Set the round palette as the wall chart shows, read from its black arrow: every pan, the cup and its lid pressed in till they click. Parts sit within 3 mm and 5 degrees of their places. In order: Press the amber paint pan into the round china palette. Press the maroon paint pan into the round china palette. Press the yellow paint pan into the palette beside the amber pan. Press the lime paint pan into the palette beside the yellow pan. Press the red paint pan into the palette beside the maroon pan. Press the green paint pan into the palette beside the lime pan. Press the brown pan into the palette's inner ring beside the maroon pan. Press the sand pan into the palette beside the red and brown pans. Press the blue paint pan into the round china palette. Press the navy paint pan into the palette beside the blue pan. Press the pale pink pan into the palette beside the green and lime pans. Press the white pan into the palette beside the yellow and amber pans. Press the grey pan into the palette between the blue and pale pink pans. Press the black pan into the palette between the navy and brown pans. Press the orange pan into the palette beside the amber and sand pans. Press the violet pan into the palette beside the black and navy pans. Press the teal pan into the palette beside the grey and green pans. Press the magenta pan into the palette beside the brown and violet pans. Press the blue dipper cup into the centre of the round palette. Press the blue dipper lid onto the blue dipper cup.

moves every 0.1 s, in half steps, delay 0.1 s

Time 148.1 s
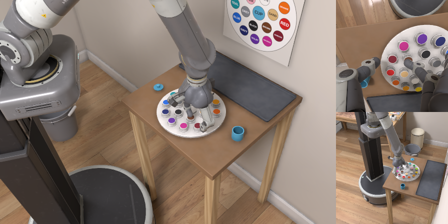C546 R511706439499600502450498587057t500459675i530622659m500540678r470622659e467551415

R591498483500534500500i500501499r500501499
R589500483500534500500
R581502483500532498500
R570504484499530498500
R552508488498526500500
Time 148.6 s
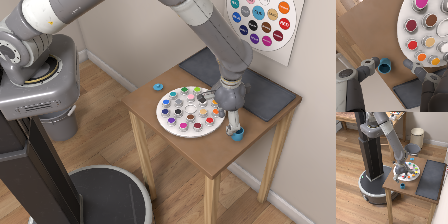C546 R535705434499600502481498598057t500459675i530624657m500539678r470624657e474560413

R538510495500522498500
R519506497500512498500
hold
hold
hold
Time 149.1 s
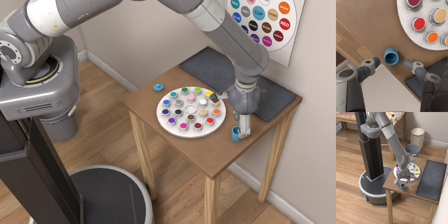C546 R543707432500600502497498600057t500459675i530624657m500539678r470624657e478566414

R498520500t500504500m500497500
R498536500t500511500m500489500
R498530501t500511500
R500512502t500511500m500489500
Rt500501500m500499500
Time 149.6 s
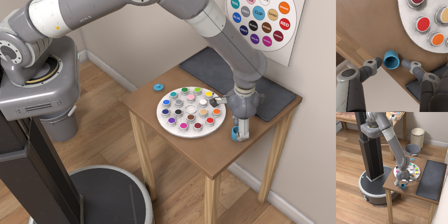C546 R543712432500600502497498600042t500466676i530624657m500531678r470624657e480569415

Rt500503500i500498502m500495499r500498502
Rt500506498i500495504m500489497r500494505
Rt500509498i500493506m500486496r500493506
Ri500492506r500492506
R500496500t500510497i500492506m500486496r500492506
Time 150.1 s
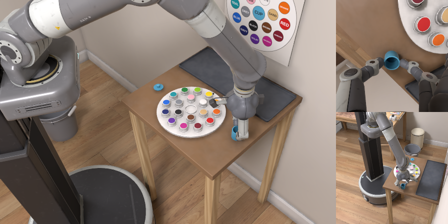C546 R543712432500600502496498600035t500469676i530620660m500528678r470620661e480569415

R500478500i500492506r500492506
R498462501i500492505r500492505
R482464514500498500500i500492505r500492505
R464478530500494500500i500492505r500492505
R443486546500490500500i500492505r500492505
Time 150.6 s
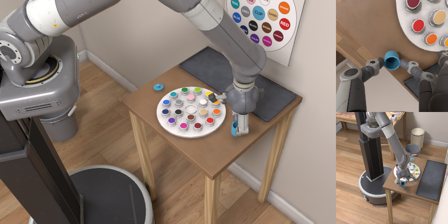C546 R541706434500600502496498600034t500470675i530608668m500528677r470608669e477564415

R430488557500488500500i500492504r500492505
R425490562500486502500i500492504r500491504
R427492562500488502500i500493504
R427494562500488500500
R425498560500488500500
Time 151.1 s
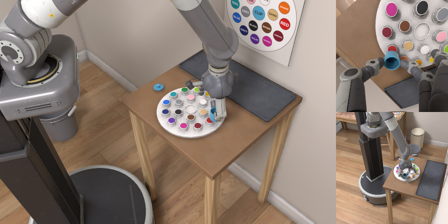C546 R523703449500600502485498599034t500470675i530597675m500528677r470596675e471554423

R430500557501488502500
R440502551501488502500
R456506536500490502500
R469510523500492500500
R484508513
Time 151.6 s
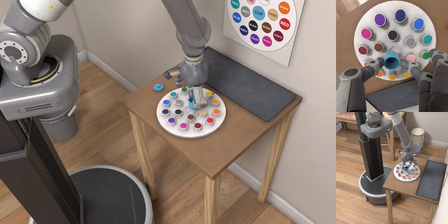C546 R506703463500600502474498597034t500470675i530595677m500528677r470595676e467548433

hold
hold
R502512500t500512497i500501499m500482495r500501500
R502524500t500520493i500503498m500470488r500503499
R502524500t500525491i500502499m500463484r500502500
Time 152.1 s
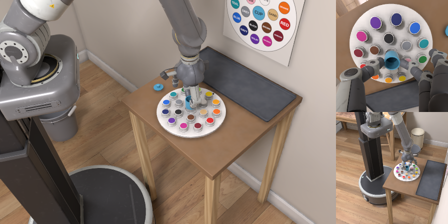C546 R504705464500600502472498596034t500470675i530595677m500527677r470595676e468549435

R500518500i500501500m500463483r500500501
R498518500i500499501m500462483r500498501
R500522500t500525491i500498501
R500520500m500463484r500499500
hold
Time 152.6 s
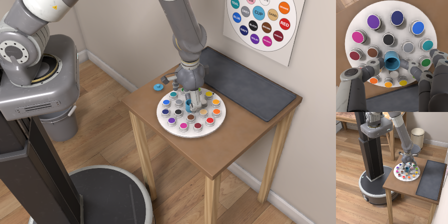C546 R504710464500600502472498596032t500471675i530596676m500527677r470595676e470552436

R500510500i500499500r500499500
R500502500
R500502500
hold
hold
R500500500t500513496m500480494
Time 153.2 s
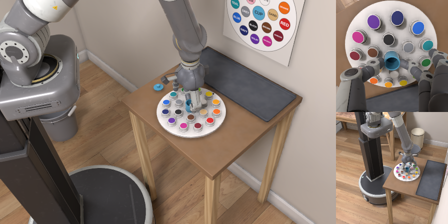C546 R504710464500600502472498596032t500471675i530594676m500527677r470594676e470552436

R500498500t500501500m500499500
Rt500499500m500501500
Rt500497500m500502500
R500498502t500496500m500503500
R500494502
R500478500
R498464501i500504498m500502500r500504498
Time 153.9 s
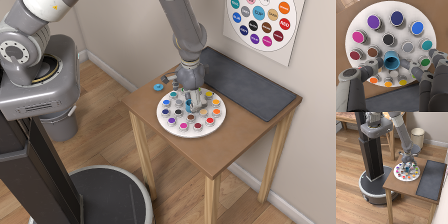C546 R504709465500600502472498596041t500467676i530594676m500531678r470594676e470551436

R484472515500498500500t500498500i500516492m500502500r500515492
R471488532i500520489r500517491
R456500553500496502500i500519488r500521488
R445504565500494502500i500515489m500501500r500517488
R438506567500494500500i500511491r500512490
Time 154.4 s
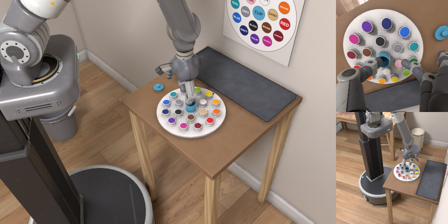C546 R498704471499600502471498596045t500465676i530612667m500533678r470611667e465547439

R438508569500494500500i500508494r500505495
R438512569500496500500i500505496r500506495
R440516567500496500500
R443516562500494500500
R450516553
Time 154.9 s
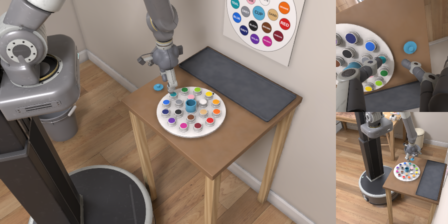C546 R481706490500600502466498594046t500464676i530625657m500534678r470621660e460546457

R463516540500496500500
R477516527r500501499
R488510514
R495502503502498500500
hold
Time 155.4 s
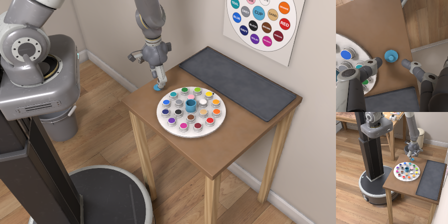C546 R473711500499600501463499593046t500464676i530625657m500534678r470624658e457548469

R500500500
R500504500t500504500m500496500
R500520500t500511500m500488500
R500534500t500511500
R502528500t500511500m500488500
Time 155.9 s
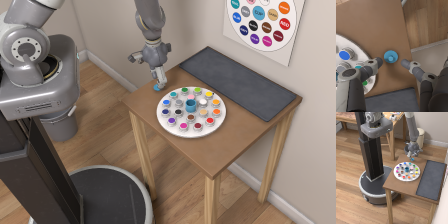C546 R472712500499600502463498593040t500467676i530625657m500530678r470623658e458550469

R502512500t500511500m500488500
Rt500501500m500498500
Rt500504499i500498501m500493498r500499500
Rt500506498i500494505m500489496r500496503
Rt500508498i500492507m500487496r500492506
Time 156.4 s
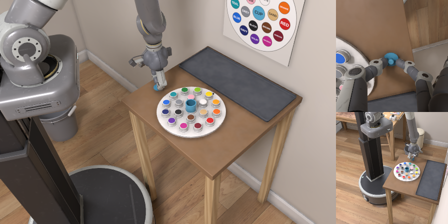C546 R473716500499600502463498593018t500478676i530624657m500519678r470623659e459552472

Ri500492506m500488496r500493506
Ri500492506r500495504
Ri500492506r500497502
Ri500492505
Ri500492505r500498502
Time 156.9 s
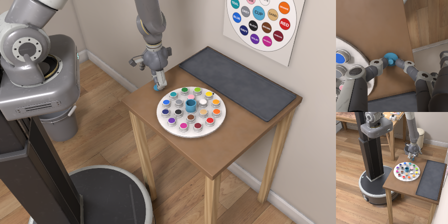C546 R473716500499600502463498593016t500479675i530613666m500518678r470611668e459552472

R498498500i500492505r500497501
R499480498i500492505
R503462497i500492504r500499501
R514462485i500495502
R529472468
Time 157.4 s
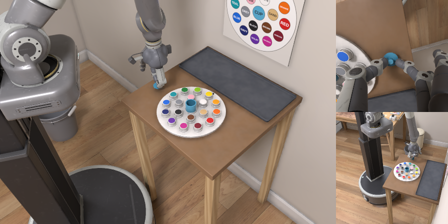C546 R473712500499600502463498593016t500479676i530601674m500518678r470602674e458549469

R545478451i500496501
R557478438
R560480433
R561482431
R562484433
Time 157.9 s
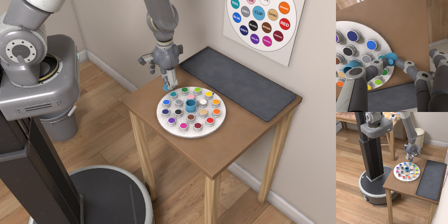C546 R485705486499600502463498593016t500479676i530595676m500518678r470606672e462545452

R560486434
R554490439
R548494446
R537500460
R525506473
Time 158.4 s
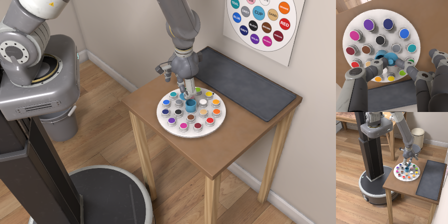C546 R500701469499600502462498593016t500479676i530594676m500518678r470606672e465546435

R514504487
hold
hold
R500504500
R502506499
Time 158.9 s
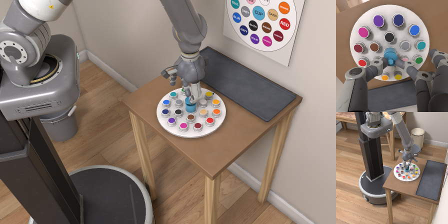C546 R504702465499600502463498593016t500479676i530594676m500518678r470606672e466547432

R502510499
R500514500
R500518500
R500518500
R500516500
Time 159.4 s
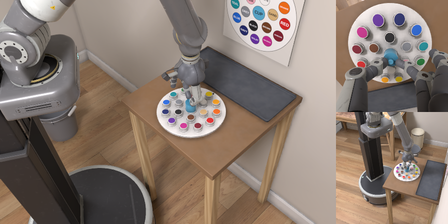C546 R504705465499600502463498593016t500479676i530594676m500519678r470606672e468549433

hold
R500510500
R500504500
R500502500
hold
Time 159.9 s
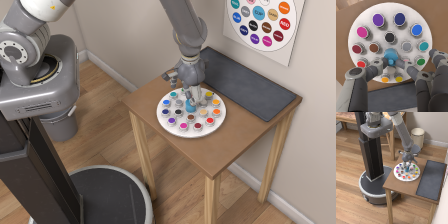C546 R504705465499600502463498593016t500479675i530594676m500519678r470606672e468549433

hold
R500500500t500503498i500503499m500491496r500504497
Rt500492500i500514493m500505499r500510493
R500498500t500480501i500519490m500519500r500516488
Rt500477501i500522486m500525500
Rt500479501i500518487r500508493
R500494500t500488500i500513490r500505495
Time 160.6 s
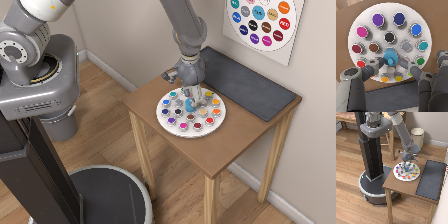C546 R504705465499600502463498593043t500466676i530612667m500532678r470618663e468549433

R500476500r500504496
R500458500
R498446500r500503498
R500438500
R502422500
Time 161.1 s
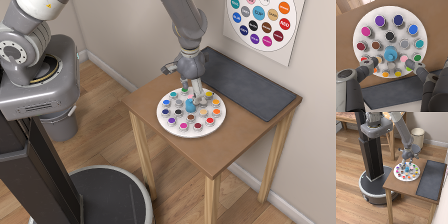C546 R504697465500600502463498593066t500454676i530625657m500544678r470624657e463544431

R500406500
R500402500
R500414500
R502436500
R502456500
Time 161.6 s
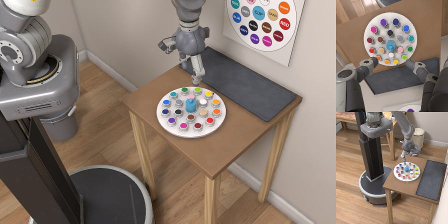C546 R504673465500600502463498593066t500454676i530625657m500544678r470625657e447532427

R500478500
hold
hold
hold
hold
